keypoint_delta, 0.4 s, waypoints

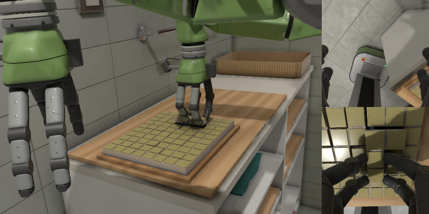R 68 266 711, 0 100 0, 54 0 84, 19, tips 18 -17 146, 18 18 146, -18 18 146, -18 -17 146. L -144 162 347, 0 100 0, -14 0 99, 126, tips 18 74 147, 18 -74 147, -18 -74 147, -18 74 147. Base. Camera 330, -2 31 95, 100 8 0

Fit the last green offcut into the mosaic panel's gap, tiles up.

R499507501509501511493501487t500515494i500478491m500479491r500521492 L500500500 B500500500
